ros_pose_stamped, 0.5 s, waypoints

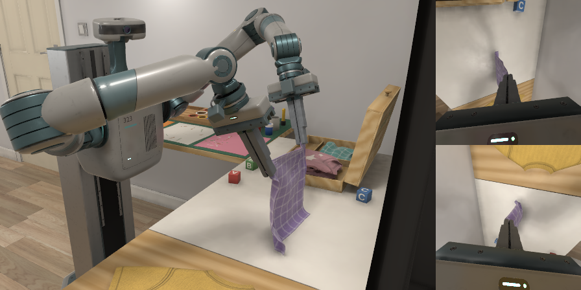R 670 -182 216, 34 30 -89, -94 5 -34, 2. L 667 38 220, 34 -31 -89, 94 6 34, 2. Base. Camera 980 -897 549, -49 80 -33, 85 52 -1
right_pose: {position: {x: 0.6698, y: -0.1816, z: 0.2162}, orientation: {x: -0.691, y: 0.685, z: -0.013, w: 0.232}}
right_gripper: {position: 0.0019}
left_pose: {position: {x: 0.6672, y: 0.0376, z: 0.2202}, orientation: {x: 0.687, y: 0.688, z: 0.013, w: 0.236}}
left_gripper: {position: 0.0019}
base: {forward: 0.0000, left: 0.0000, turn_left: 0.000}

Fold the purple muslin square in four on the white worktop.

right_pose: {position: {x: 0.6188, y: -0.1825, z: 0.1811}, orientation: {x: -0.690, y: 0.685, z: -0.011, w: 0.232}}
right_gripper: {position: 0.0000}
left_pose: {position: {x: 0.6161, y: 0.0377, z: 0.1857}, orientation: {x: 0.694, y: 0.681, z: 0.016, w: 0.235}}
left_gripper: {position: 0.0003}
